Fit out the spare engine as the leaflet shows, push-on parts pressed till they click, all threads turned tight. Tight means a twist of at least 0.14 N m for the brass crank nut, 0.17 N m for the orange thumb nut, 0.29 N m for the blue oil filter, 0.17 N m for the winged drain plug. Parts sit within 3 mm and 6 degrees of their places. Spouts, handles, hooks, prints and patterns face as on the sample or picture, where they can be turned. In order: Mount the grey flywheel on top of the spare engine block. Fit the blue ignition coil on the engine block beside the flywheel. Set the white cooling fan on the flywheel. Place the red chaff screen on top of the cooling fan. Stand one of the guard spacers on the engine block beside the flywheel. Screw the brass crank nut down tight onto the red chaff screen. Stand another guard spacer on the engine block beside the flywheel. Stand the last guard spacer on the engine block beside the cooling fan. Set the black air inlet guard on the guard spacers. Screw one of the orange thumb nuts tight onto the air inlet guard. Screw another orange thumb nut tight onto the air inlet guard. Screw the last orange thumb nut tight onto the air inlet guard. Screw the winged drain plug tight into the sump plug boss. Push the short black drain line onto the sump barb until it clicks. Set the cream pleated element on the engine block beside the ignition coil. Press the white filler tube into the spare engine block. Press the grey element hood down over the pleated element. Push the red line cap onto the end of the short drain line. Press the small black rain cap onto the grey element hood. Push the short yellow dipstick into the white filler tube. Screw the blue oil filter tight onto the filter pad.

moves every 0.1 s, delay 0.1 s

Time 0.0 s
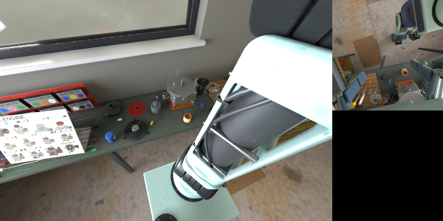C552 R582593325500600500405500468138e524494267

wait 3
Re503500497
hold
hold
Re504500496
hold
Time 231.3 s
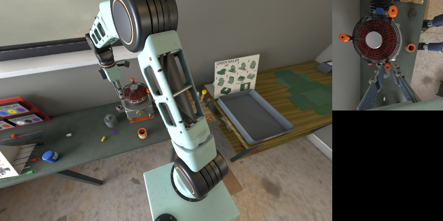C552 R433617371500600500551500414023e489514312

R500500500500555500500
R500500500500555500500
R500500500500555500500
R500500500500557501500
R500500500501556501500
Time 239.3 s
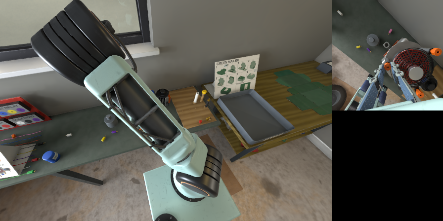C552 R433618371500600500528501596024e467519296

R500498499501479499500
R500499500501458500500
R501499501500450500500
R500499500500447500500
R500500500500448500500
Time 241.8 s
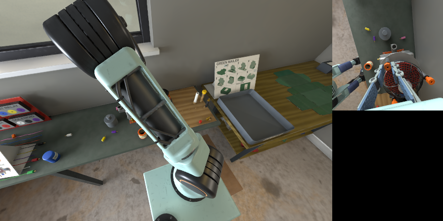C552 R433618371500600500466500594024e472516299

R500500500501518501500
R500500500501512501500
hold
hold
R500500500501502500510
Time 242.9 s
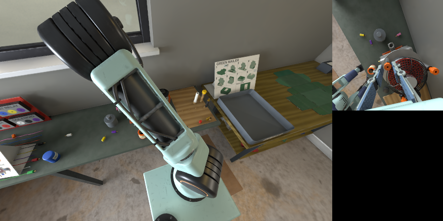C552 R433618371500600501486499599031e470517297

R501485500500500500509
R504472499500499500500
R511467497499498500500
R528483493499496500500
R545504490500496500500
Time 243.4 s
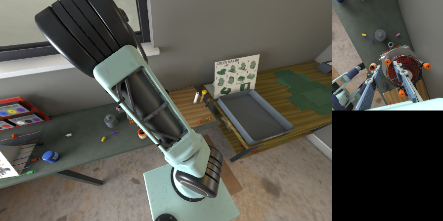C552 R435608370500600501485499599040e474513295

R552515488500496500500
R553517487499496500500
R552518488499496499500
R552519488500496499500
R551518487500496499500
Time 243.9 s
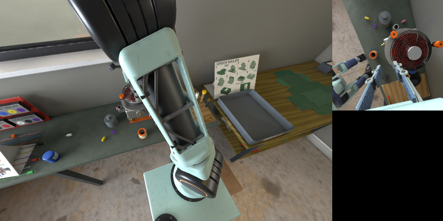C552 R462614364500600501477499597040e489504290

R552518487500496499500
R552518488499496500500
R552518489499496499500
R552518490500496499500e511498502
R552518491500495499500
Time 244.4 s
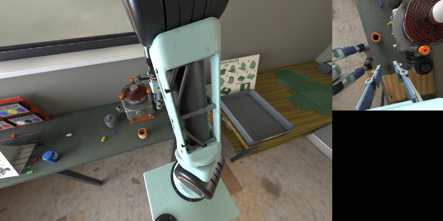C552 R490624357500600500470500595040e500500289

R553519495500495499500
R552519500500496499500
R553520503499496499500
R552520507499496499500
R552521510500496500500
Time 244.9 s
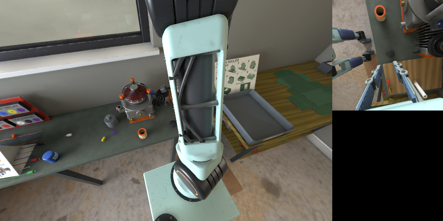C552 R519634355500600500462500592040e505501296

R551521512500496500500
R552521512500495499500
R551520512501495499500
R550520512501496499500
R551520511500496499500
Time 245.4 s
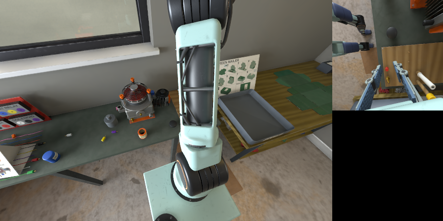C552 R547646361500600499454500589040e514509315

R550520511500496500500
R547520511501496500500
R536521508501497499500
R524523506501498499500
R511519503
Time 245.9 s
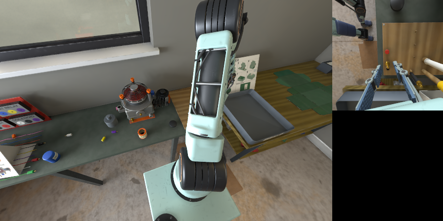C552 R573658367500600499448500585040e532522331

R503512501
R500506500
hold
hold
hold
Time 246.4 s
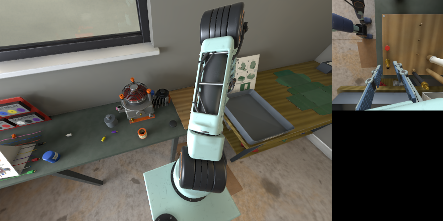C552 R575663368500600500448500585040e534524332

R499505500
R499511500
R500517500
R500521500
R500517500
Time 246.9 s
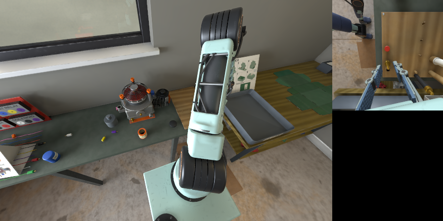C552 R575669368500600500448500585040e535527334

R500512500
hold
hold
hold
R500500500
R500500500500500500460
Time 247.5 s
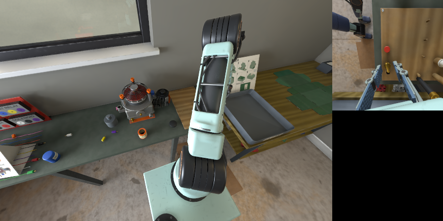C552 R574673368500600500448500585040e537530337

hold
hold
hold
hold
hold
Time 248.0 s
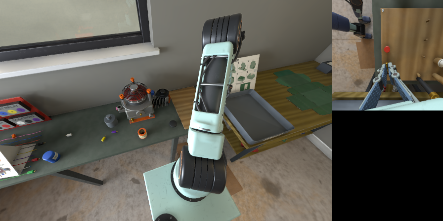C552 R574673368500600500448500585007e537530337

hold
hold
R500494500
R499486500
R497475501502499502500
